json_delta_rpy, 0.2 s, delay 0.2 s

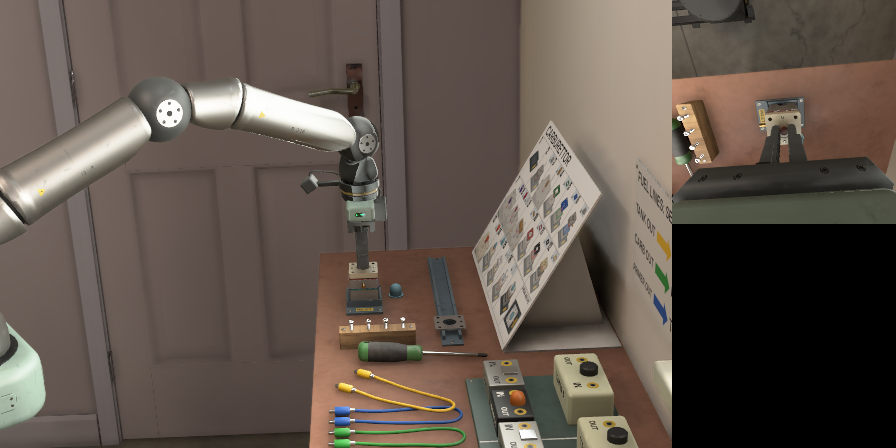R 735 -49 84, 1 1 -100, 57 82 1, 10. Base. Camera -308 -1557 845, 51 78 -35, 82 -56 -5

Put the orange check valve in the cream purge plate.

{"arm": {"position": {"x": 0.0, "y": 0.1, "z": 0.0}, "rotation": {"roll": -0.2, "pitch": 0.1, "yaw": 0.0}, "grip": 0.07}}
